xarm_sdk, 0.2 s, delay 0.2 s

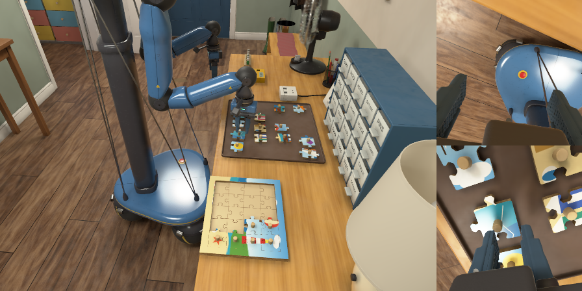R 349 -256 50, 0 -1 -100, 94 -35 0, 28. L 290 250 53, 0 0 -100, 0 -100 0, 94. Base. Camera 131 -1174 750, 10 76 -64, 99 -13 0
right.set_servo_cartesian([348.7, -256.2, 50.4, 179.8, 0.7, 69.6])
right.set_gripper_position(252)
left.set_servo_cartesian([289.8, 250.3, 52.6, 179.9, -0.1, 0.0])
left.set_gripper_position(850)
base.move(0.0, 0.0, 0.0)

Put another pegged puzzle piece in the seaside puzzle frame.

right.set_servo_cartesian([362.9, -141.9, 49.6, 179.8, -0.2, 75.2])
left.set_servo_cartesian([289.9, 250.3, 52.6, 179.9, -0.1, 0.0])
